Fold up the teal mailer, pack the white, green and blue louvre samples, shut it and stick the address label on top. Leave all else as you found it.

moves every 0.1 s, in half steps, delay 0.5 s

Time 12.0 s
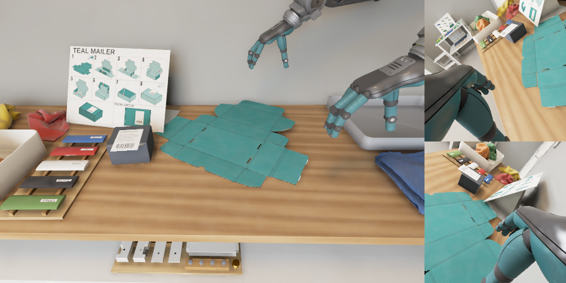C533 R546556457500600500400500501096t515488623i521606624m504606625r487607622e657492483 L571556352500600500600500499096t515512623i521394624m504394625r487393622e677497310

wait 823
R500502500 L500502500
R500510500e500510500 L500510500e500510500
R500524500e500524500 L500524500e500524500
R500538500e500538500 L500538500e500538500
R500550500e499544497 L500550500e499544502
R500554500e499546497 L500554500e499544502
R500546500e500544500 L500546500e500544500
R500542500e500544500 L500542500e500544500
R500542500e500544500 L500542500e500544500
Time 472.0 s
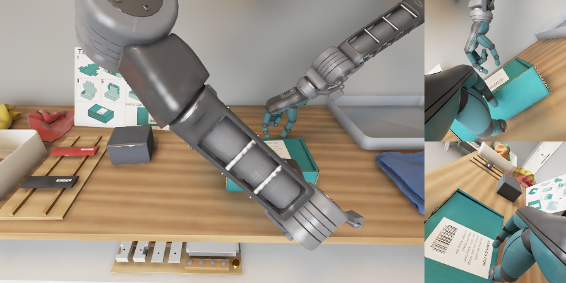C533 R546586395494600500401494513020t507522624i515569626m507544574r490540566e644488421 L538596352502588547496548412014t515474624i515432625m507457574r490460566e469503321

R563478466503514507500t500496500i500504500e508486529 L424462516493520503500t500505500i500495500
R564478469503512507500t500496500i500505500e507486523 L419468520491522504500i500496500
R564478469501512506500t500496500 L416470521488522504500t500505500i500495500
R556482471501512506500t500496500i500504500 L417472519486520503500t500504500
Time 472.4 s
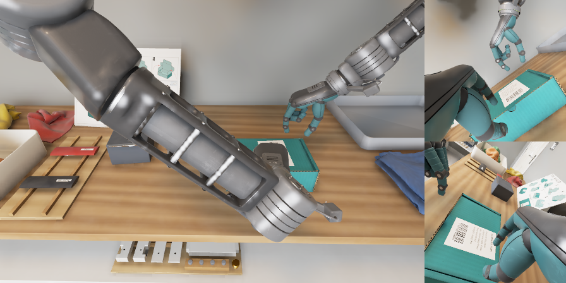C533 R560580389490599502403490522025t515519625i515575626m507544574r490540566e650478421 L529584352508585552487553416023t515480624i515427625m507457574r490460566e450496316

R543486477501508503500e503494502 L420472519486520503500t500504500i500496500
R524494489501504503500e501500503 L436478516491516504500
R508498498e500502504 L454484514493512503500
L478492505
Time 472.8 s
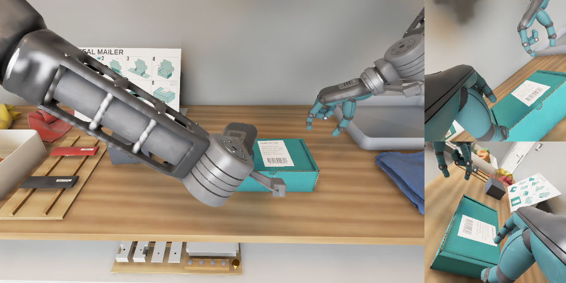C533 R573575382486599505406485531033t515514625i515580626m507544574r490540566e652474425 L513576356513588546473548416030t515485624i515422625m507457574r490460566e426486319

L492496502
L500500500500500500500
hold
hold
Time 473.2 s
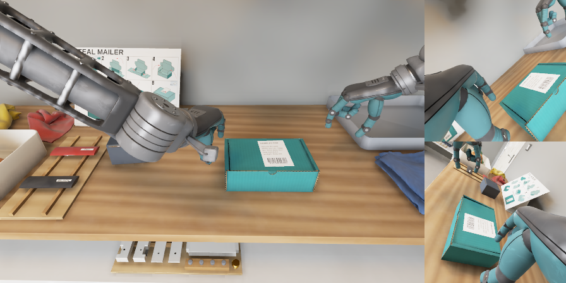C533 R580573378483598506408482536037t515511625i515583626m507544574r490540566e652474426 L498571359516592535461539417037t515489624i515417625m507457574r490460566e410476324

hold
hold
hold
hold
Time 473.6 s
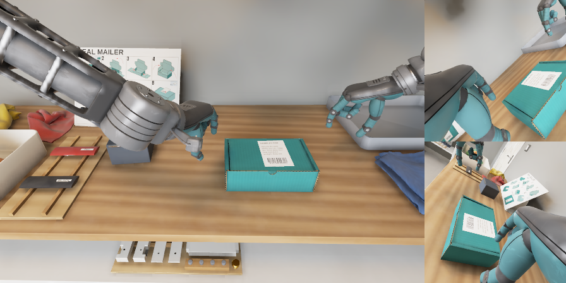C533 R580573378483598506408482536037t515511625i515583626m507544574r490540566e652474426 L496570360517593534459538417037t515489624i515417625m507457574r490460566e409475325

hold
hold
hold
hold
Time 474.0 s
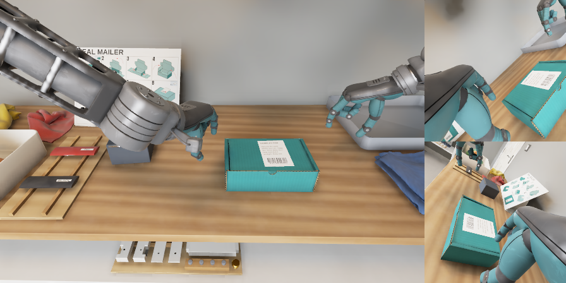C533 R580573378483598506408482536037t515511625i515583626m507544574r490540566e652474426 L496570360517593534459538417037t515489624i515417625m507457574r490460566e409475325

hold
hold
hold
hold
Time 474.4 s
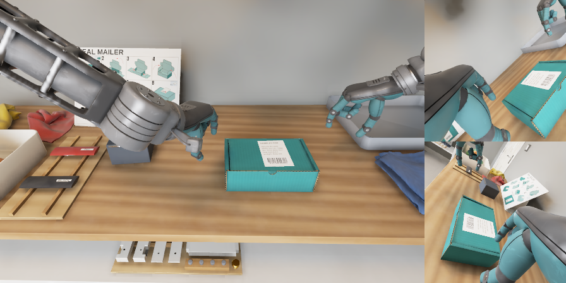C533 R580573378483598506408482536037t515511625i515583626m507544574r490540566e652474426 L496570360517593534459538417037t515489624i515417625m507457574r490460566e409475325

done
